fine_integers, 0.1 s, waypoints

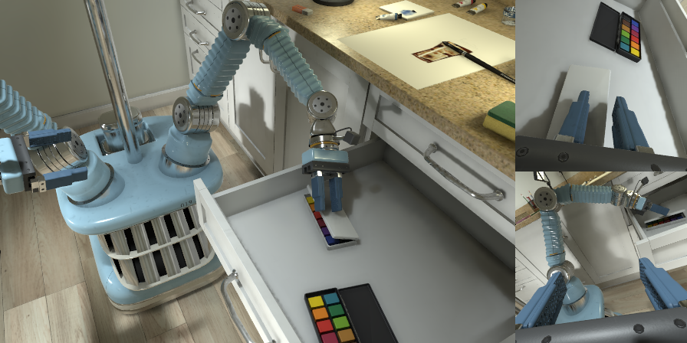R 396 -154 217, -13 97 -21, 97 7 -25, 94. L 618 305 61, 73 -35 -58, -21 -93 29, 32. Camera 1110 -116 710, -67 34 -66, 46 89 -1
39605,-15431,21724,-14020,-12309,-8357,9400,61838,30496,6100,25134,-939,11830,3185

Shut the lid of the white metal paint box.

39594,-15503,21723,-14017,-12315,-8366,9400,61689,29970,4852,25067,-989,11838,3185
